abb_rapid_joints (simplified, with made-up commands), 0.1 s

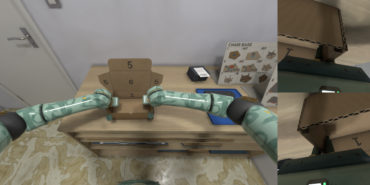R joints 73 24 -90 95 60 -87 105, 555 -75 40, 50 1 -87, 0 100 2, 16. L joints 64 37 -81 101 56 -84 95, 550 167 27, 49 0 -87, -2 100 0, 9. Torso joints 291. Base. Head 0 48. Camera 163 0 565, 67 0 -74, 0 -100 0
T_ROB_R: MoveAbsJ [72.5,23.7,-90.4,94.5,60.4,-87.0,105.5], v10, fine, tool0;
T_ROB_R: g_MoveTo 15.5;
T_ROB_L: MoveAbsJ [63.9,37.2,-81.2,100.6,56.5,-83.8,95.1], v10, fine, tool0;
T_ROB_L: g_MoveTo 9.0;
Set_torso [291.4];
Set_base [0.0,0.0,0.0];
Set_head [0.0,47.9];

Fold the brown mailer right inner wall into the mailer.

T_ROB_R: MoveAbsJ [72.6,22.9,-90.8,93.2,60.6,-88.2,105.7], v60, fine, tool0;
T_ROB_R: g_MoveTo 7.5;
T_ROB_L: MoveAbsJ [63.5,37.6,-81.3,100.9,54.8,-82.7,95.1], v20, fine, tool0;
T_ROB_L: g_MoveTo 0.0;
Set_base [0.0,-0.1,0.0];
